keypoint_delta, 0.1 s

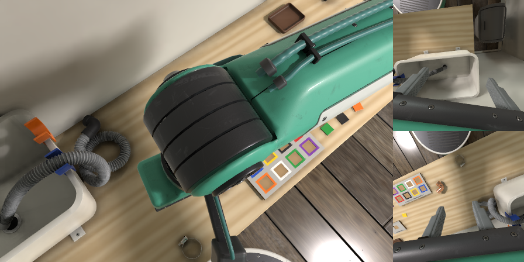R 5 414 83, -4 100 2, -90 -3 -43, 52. L -386 322 -111, 0 100 0, -93 0 -37, 110. Camera 1522, 3 93 36, 100 -3 0

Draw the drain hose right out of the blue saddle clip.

R495516505475502515484494500 L500500500500500500500500500
